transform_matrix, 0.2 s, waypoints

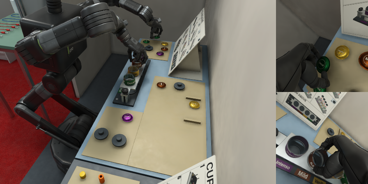R 397 88 98, 0 -1 -100, 100 1 0, 49, tips 16 14 124, 23 77 125, 7 77 125, -10 43 56, -22 42 51. L 426 518 40, 0 0 -100, -49 -87 0, 26, tips 16 -19 107, 17 -75 108, 6 -45 63, -10 -42 57, -22 -42 51. Base. Camera 630 -805 660, -19 74 -65, 97 25 0
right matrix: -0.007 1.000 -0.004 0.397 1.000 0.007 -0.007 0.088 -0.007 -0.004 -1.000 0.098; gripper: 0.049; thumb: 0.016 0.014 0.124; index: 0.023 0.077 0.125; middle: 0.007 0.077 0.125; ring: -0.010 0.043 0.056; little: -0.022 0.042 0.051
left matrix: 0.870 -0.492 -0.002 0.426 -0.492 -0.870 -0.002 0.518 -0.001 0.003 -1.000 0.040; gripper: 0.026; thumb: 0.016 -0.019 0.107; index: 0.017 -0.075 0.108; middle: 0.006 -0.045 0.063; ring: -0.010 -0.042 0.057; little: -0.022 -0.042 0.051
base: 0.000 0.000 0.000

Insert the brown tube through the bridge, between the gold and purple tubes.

right matrix: -0.007 1.000 -0.007 0.398 1.000 0.007 0.000 0.087 0.000 -0.007 -1.000 0.098; gripper: 0.034; thumb: 0.020 0.060 0.108; index: 0.022 0.054 0.119; middle: 0.006 0.054 0.118; little: -0.021 0.042 0.051
left gripper: 0.011; thumb: 0.017 -0.025 0.105; index: 0.017 -0.069 0.106; ring: -0.011 -0.043 0.056; little: -0.021 -0.042 0.052
